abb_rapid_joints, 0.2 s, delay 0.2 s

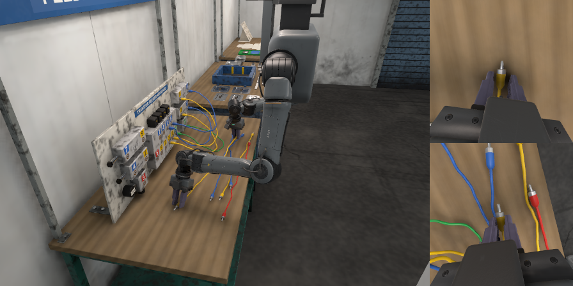R joints -21 26 -28 122 19 -100 117, 255 -242 61, -4 -21 -98, -98 19 0, 14. L joints -3 24 -18 95 -2 -85 95, 420 343 17, 12 35 -93, 95 -31 1, 28. Torso joints 594. Base. Camera 32 1247 871, 20 -85 -49, -97 -22 -2
T_ROB_R: MoveAbsJ [-20.8,26.2,-27.6,121.7,18.9,-100.2,117.1], vmax, fine, tool0;
T_ROB_R: g_MoveTo 13.9;
T_ROB_L: MoveAbsJ [-2.9,24.3,-18.1,95.4,-2.0,-85.3,94.9], vmax, fine, tool0;
T_ROB_L: g_MoveTo 27.5;
Set_torso [593.6];
Set_base [0.0,0.0,0.0];

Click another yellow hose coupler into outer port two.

T_ROB_R: MoveAbsJ [-20.8,26.2,-27.5,121.7,19.0,-100.2,117.0], vmax, fine, tool0;
T_ROB_R: g_MoveTo 0.4;
T_ROB_L: MoveAbsJ [-2.9,24.2,-18.1,95.4,-2.0,-85.3,94.8], vmax, fine, tool0;
T_ROB_L: g_MoveTo 0.0;
Set_base [0.0,0.1,0.0];
